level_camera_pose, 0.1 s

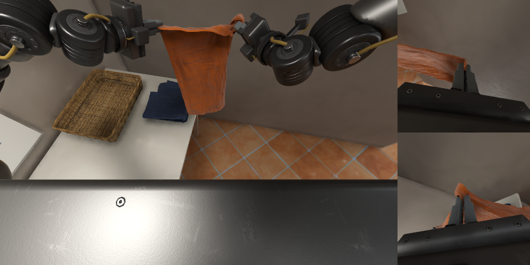R 118 253 461, -35 19 92, 66 75 10, 5. L -116 246 462, 54 29 79, 17 -96 24, 3. Base. Head 0 63. Camera 818, 0 89 45, 100 0 0
R529563365465519592566575510005 L471562365554529579517404524003 B500500500 E500500

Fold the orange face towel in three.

R529563365465519592566575510004 L471561365554530579517404524000 B508500555 E499500
